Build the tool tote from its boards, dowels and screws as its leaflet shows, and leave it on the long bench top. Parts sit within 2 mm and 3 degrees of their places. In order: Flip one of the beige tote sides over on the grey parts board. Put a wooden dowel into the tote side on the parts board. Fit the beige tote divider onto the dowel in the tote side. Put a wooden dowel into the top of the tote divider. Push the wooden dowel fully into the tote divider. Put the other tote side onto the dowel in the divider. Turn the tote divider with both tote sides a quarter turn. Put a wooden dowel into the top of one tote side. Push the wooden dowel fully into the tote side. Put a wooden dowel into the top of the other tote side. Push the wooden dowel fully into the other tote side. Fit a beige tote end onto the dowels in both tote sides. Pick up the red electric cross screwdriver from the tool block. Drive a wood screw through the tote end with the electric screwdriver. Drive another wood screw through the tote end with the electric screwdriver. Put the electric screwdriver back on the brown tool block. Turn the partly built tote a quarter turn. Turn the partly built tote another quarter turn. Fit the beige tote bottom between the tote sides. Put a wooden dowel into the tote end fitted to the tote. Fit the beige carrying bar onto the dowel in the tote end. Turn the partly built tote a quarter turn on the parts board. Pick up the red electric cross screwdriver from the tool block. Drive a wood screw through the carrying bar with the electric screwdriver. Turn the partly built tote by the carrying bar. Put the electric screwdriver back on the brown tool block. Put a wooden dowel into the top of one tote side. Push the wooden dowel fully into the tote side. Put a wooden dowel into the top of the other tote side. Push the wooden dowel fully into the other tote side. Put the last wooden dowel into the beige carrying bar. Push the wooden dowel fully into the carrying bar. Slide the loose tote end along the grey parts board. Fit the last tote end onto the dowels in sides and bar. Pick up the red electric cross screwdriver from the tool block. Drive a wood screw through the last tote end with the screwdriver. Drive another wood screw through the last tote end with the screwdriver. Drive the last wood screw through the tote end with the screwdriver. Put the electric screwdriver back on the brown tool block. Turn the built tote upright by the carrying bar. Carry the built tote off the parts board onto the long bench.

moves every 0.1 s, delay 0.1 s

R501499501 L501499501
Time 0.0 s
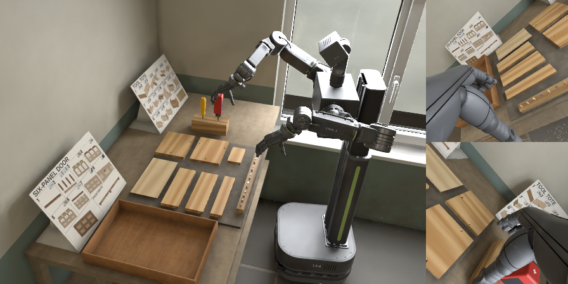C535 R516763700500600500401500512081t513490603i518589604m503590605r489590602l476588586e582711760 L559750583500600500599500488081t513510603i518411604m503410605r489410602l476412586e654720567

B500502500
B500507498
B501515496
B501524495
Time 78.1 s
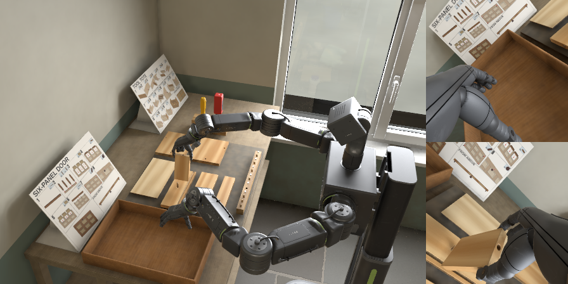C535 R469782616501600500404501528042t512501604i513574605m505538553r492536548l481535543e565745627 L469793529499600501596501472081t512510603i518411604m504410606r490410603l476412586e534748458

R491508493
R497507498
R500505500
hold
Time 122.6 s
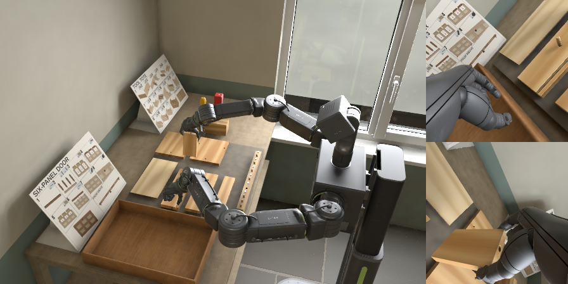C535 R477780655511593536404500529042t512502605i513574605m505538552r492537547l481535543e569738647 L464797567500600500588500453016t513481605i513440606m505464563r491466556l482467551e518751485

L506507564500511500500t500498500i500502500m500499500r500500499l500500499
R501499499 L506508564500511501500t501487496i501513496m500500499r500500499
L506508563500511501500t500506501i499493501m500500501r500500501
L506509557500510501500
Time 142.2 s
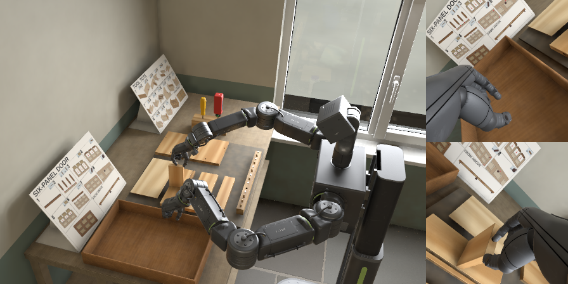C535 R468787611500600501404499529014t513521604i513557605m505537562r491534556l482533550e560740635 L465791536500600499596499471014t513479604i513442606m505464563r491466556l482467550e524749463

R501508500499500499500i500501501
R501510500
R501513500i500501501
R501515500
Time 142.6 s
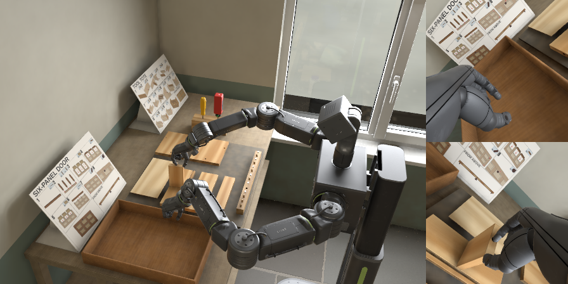C535 R468787610499600500404499529014t513521604i513557605m505537562r491534556l482533550e560740635 L465791536500600499596500471014t513479604i513442606m505464563r491466556l482467550e524749463

R501517500
R502519500i500502501
R502521500
R502522500t500508499i501495500m500500499r500500499l500500499
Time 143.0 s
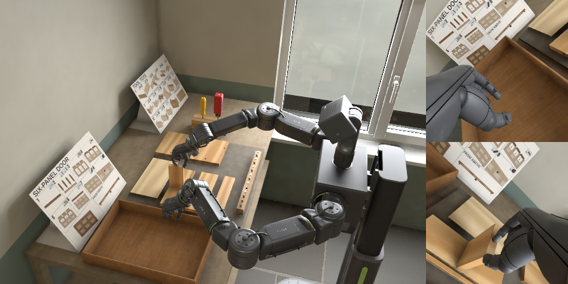C535 R467788610498600501404498529014t513521604i512557604m505537562r491534556l482533550e560741635 L465791536500600499596500471014t513479604i513442606m505464563r491466556l482467550e524749464

R501524500m500500498r500500498l500500498
R499501501500500500500i501495500
R499501501t500506498i501494499m500500498r500500498
Rt501506498i502492499m500500498r500501498l501501499
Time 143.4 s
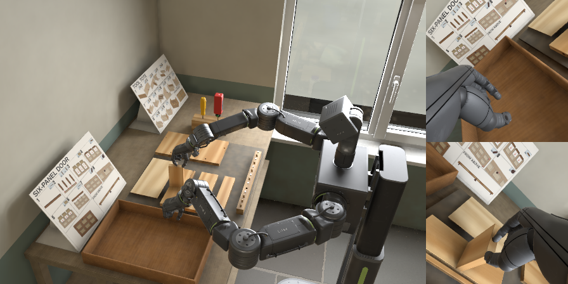C535 R467788610497600501404496529008t512525604i513555604m505537561r491534554l482533549e560741635 L465791536500600499596500471014t513479604i513442606m505464563r491466556l482467550e524750464

Rt501507498i501494499m500500498l501501498
Rt502509498i501494499
Rt501507499i500496499m500500499r500500499l500500499 L502499500
Rt501504499i500498499
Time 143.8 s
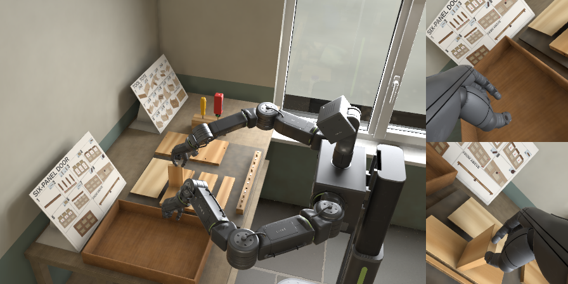C535 R467788611497600501404497529007t512525604i514552604m505537558r491534552l482534547e560741635 L464791536500600499596500471014t513479604i513442606m505464563r491466556l482467550e524749463

hold
R502500500t501504499
R502497500499500499500t501505499i500496499m500500498r500501498l500500499
R502492500t501504500i500498500l500500498
R502486500499500498500t501500500i500501500m500500498l500501498
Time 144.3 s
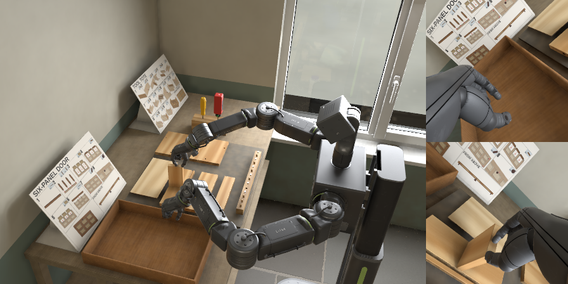C535 R467787611498600500404498529006t512526603i513552604m505537557r492535551l482534546e560741635 L464791536500600499596499471014t513479604i513442606m505464563r491466556l482467550e524749463

R503482500t500493501i499507501m500498504r500498504l501498503
R503482500500500498500i499506501r500497504l501498503
R503486500r500498503
Rm500500502r500500502l500500501
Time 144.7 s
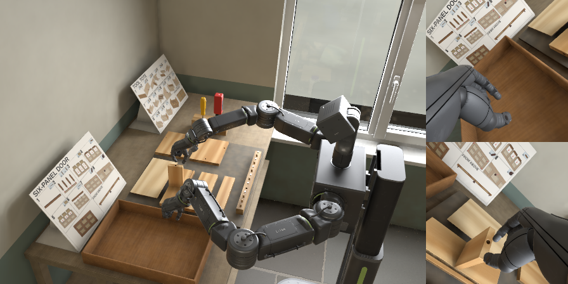C535 R467782611499600500404499529011t513523604i513557605m505535559r492533553l482532548e560738635 L464791536500600499596499471014t513479604i513442606m505464563r491466556l482467550e524749463

Rm500501501l500500501
Rm500501501
Rt500496500i500504500r500501501l500500501
R500501501500499500500t500491500i500510500m500501501l500501501
R498503501500498500500t500486500i500514500
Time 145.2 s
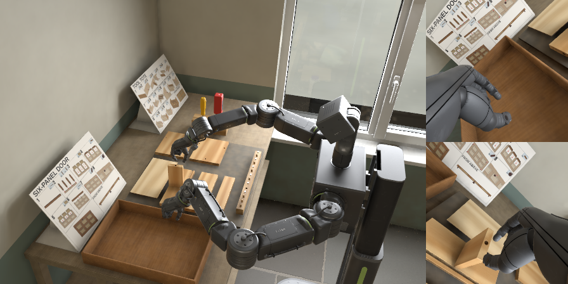C535 R467781610500600500404500529015t513520604i513559605m506536561r492533555l482532549e560737634 L464791536500600499596499471014t513479604i513442606m505464563r491466556l482467550e524749463

R495505502500496500500t500483500i500516500
R493507504500494500500t500482500i500517500
R492509504500493501500t500486500i500513500
R492510504500492501500
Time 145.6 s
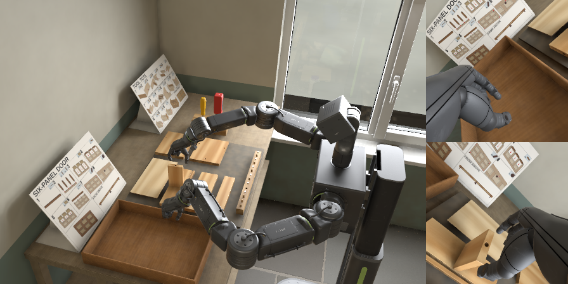C535 R466782611500600500403500525044t512501605i512578605m506536562r492534555l482533550e559739634 L464791536500600499596499471014t513479604i513442606m505464563r491466556l482467550e524749463

R494507503500494501500
R496504502500496500500
R499502501500498500500
hold
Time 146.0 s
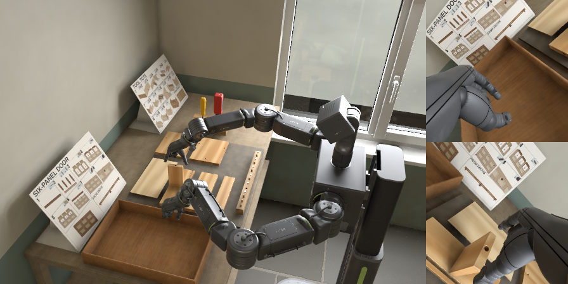C535 R463785612500600500402500518055t512493604i512585605m506536562r492534555l482533550e558741632 L464791537500600499596499471014t513479604i513442606m505464563r491466556l482467550e524749463

R501502501
R502504501
R502508500
R502511500
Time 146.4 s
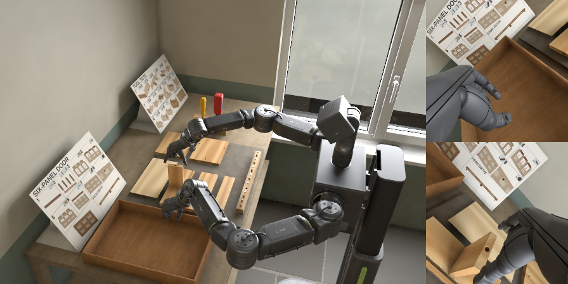C535 R463786612500600500401500517055t512493604i512585605m506536562r492534555l482533550e558742632 L464791536500600499596499471014t513479604i513442606m505464563r491466556l482467550e524749463

R501512500
R501513500
R502510500
R502507501
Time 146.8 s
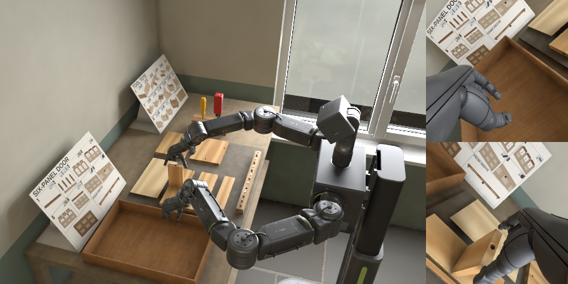C535 R462790612500600500401500517055t512493604i512585605m506536562r492534555l482533550e558744632 L464791536500600499596499471014t513479604i513442606m505464563r491466556l482467550e524749463

R502503501
hold
hold
hold
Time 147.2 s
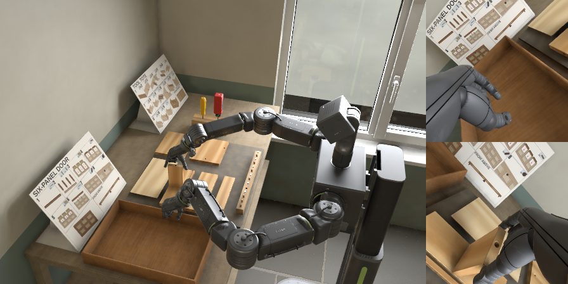C535 R463792612500600500401500517055t512493604i512585605m506536562r492534555l482533550e558745632 L464791536500600499596499471014t513479604i513442606m505464563r491466556l482467550e524749463

Rt500505500i500495500
hold
Rt500504500i500496500
Rt500504500i500495500
Rt500504500i500495500
Rt500504500i500495500
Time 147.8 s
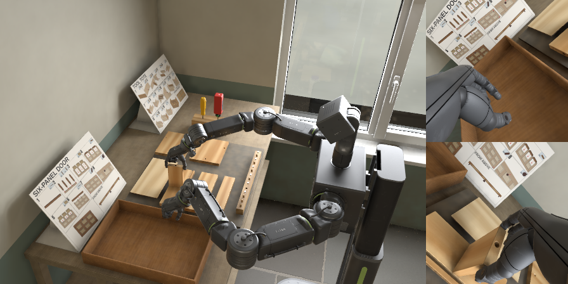C535 R463792612500600500401500517045t512500605i513578605m506536562r492534555l482533550e558745632 L464791536500600499596499471014t513479604i513442606m505464563r491466556l482467550e524749463

Rt500502500i500501500
Rt501512501i501487501m500500499r500500499l500500499
Rt501525499i502474498m500500497r500500497l500500498
Rt502534495i503464494l501500498
Rt502534495m500500497l501501498
Rt502534495m500500497r500500498l501501498
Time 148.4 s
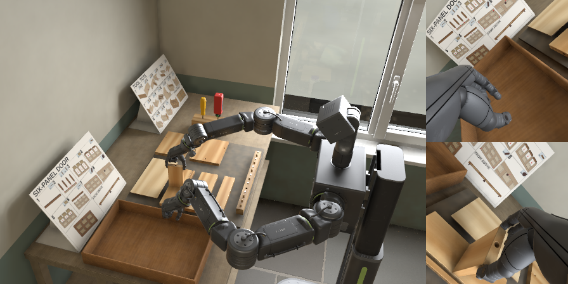C535 R463792612500600500401500517041t513503605i513575606m506537560r492534553l482533548e558745632 L464791536500600499596499471014t513479604i513442606m505464563r491466556l482467550e524749463

Rr500500498l500500498
Rm500500497r500500498l500500498
hold
Rm500500498r500500498l500500498
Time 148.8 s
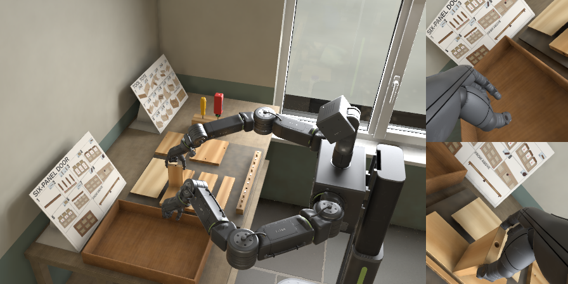C535 R463792612500600500401500517040t513503605i513575606m506537556r492534551l482533545e558745632 L464791536500600499596499471014t513479604i513442606m505464563r491466556l482467550e524749463

hold
Rm500501498r500501498l500501498
hold
hold
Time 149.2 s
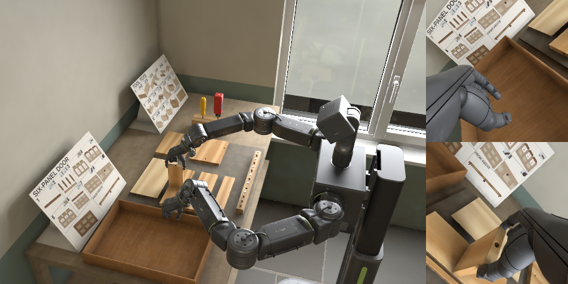C535 R463792612500600500401500517040t512503605i513575606m506537554r492534549l482534544e558745632 L464791536500600499596499471014t513479604i513442606m505464563r491466556l482467550e524749463

hold
R501500500r500501499l500501500
R501501500
R502502500
R502503500
R501504500500501500500
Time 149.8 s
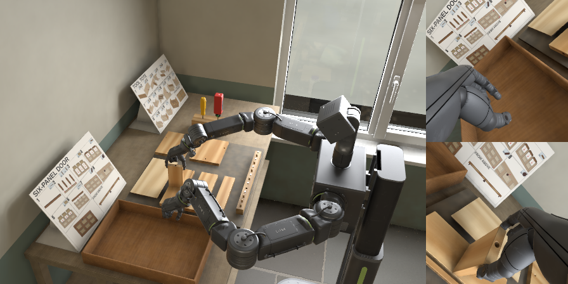C535 R463792612500600500401500517041t512503605i513575606m506538553r492535547l482535543e558745632 L465791536500600499596500471014t513479604i513442606m505464563r491466556l482467550e524749463

R501504500500502500500
R501504500500504500500
R501504500500505500500
R501504500500506500500
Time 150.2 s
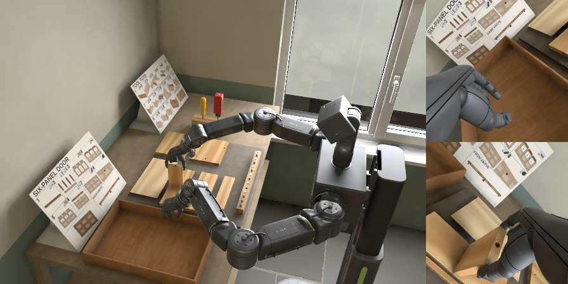C535 R463792612500600500402500519041t512503605i513575606m506538553r492535547l482535543e558745632 L465791536500600499596500471014t513479604i513442606m505464563r491466556l482467550e524749463

R502504501500506500500t505534495r499501499
R502504501500505500500
R502504501500505500500
R501504500500504500500
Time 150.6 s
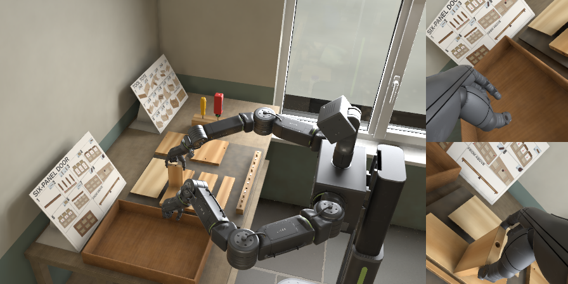C535 R463792612500600500403500525041t511503605i514575606m506538553r491536547l482535543e557745631 L465791536500600499596500471014t513479604i513442606m505464563r491466556l482467550e524749463

hold
R501504500500502500500
hold
Rt506534495
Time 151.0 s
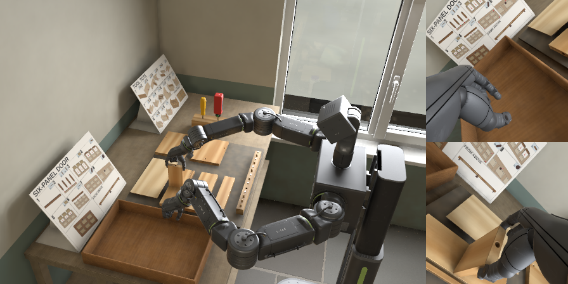C535 R463792612500600500404500528041t511503605i513575606m506538553r491536547l482535543e557744631 L465791536500600499596500471014t513479604i513442606m505464563r491466556l482467550e524749463

hold
hold
hold
hold
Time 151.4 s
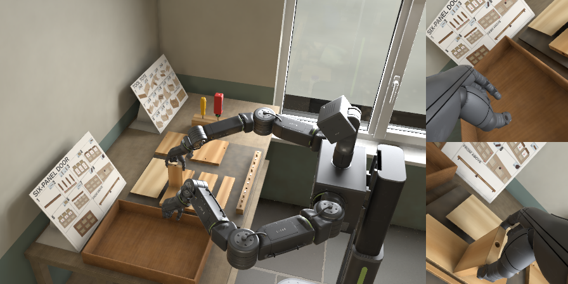C535 R463792612500600500404500529041t512503605i513575606m506538553r491536547l482535543e557744630 L465791536500600499596500471014t513479604i513442606m505464563r491466556l482467550e524749464

R502504500500501500500
R502504500500502500500
hold
R501504500500502500500
R502504500500502500500
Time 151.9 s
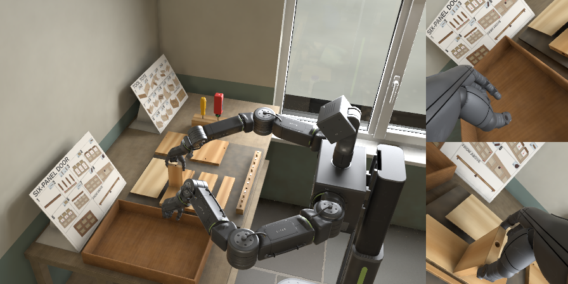C535 R463792612500600500405500530041t512503605i513575606m506538553r491536547l482535543e557744630 L465791536500600499596500471014t513479604i513442606m505464563r491466556l482467550e524749463

Rt506534495
hold
hold
R501504500
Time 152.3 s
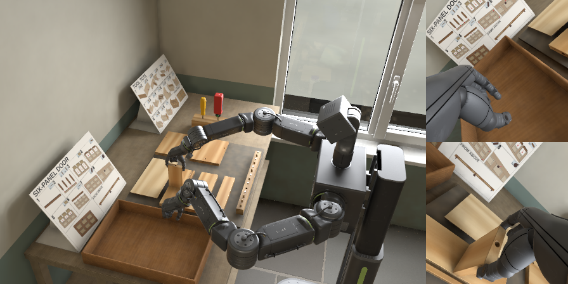C535 R463792612500600500405500531041t513503605i513575606m506538553r491536547l482535543e557744630 L465791536500600499596500471014t513479604i513442606m505464563r491466556l482467550e524749463

hold
hold
hold
R501504500500499500500
hold
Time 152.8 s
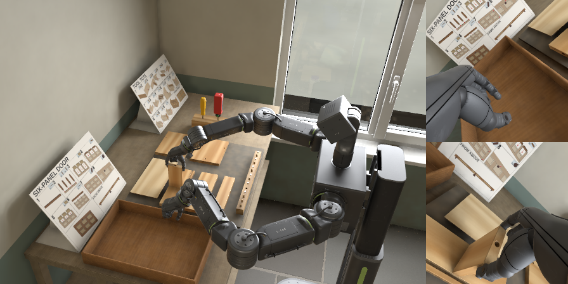C535 R463792612500600500405500531041t513503605i513575606m506538553r491536547l482535543e557744630 L465791536500600499596500471014t513479604i513442606m505464563r491466556l482467550e524749463

R501504500500498500500
hold
hold
hold
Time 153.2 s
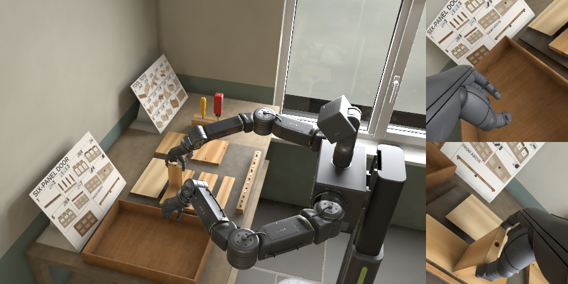C535 R463792612500600500404500529041t514503605i513575606m506538553r491536547l482535543e557744630 L465791536500600499596500471014t513479604i513442606m505464563r491466556l482467550e524749463

hold
R502504500501499500500
R502504500501498500500
R501504500500497500500
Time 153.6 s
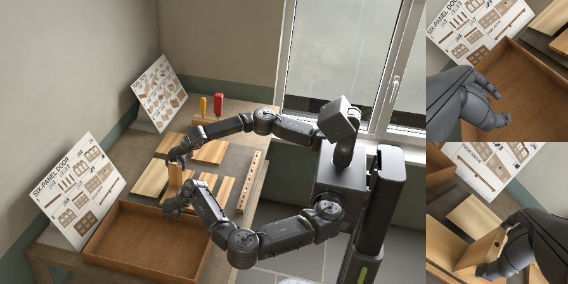C535 R463792612500600500404500529041t514503605i513575606m506538553r491536547l482535543e557744631 L465791536500600499596500471014t513479604i513442606m505464563r491466556l482467550e524749463

R501504499500497500500t502534495
hold
hold
R501504499500499500500
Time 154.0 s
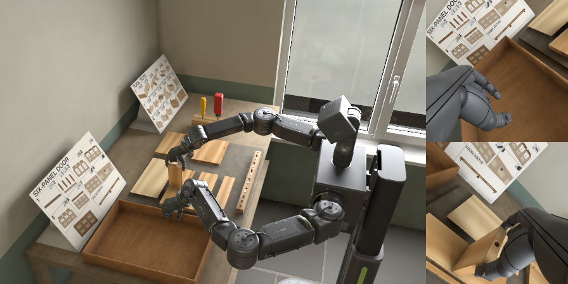C535 R463792612500600500403500526041t515503605i512575605m506538553r491536547l482535543e557744631 L465791536500600499596500471014t513479604i513442606m505464563r491466556l482467550e524749463

Rt500534495
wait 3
R502503500
R502502500t499534495
R501501500
R501500500
Rt499526497i503474497
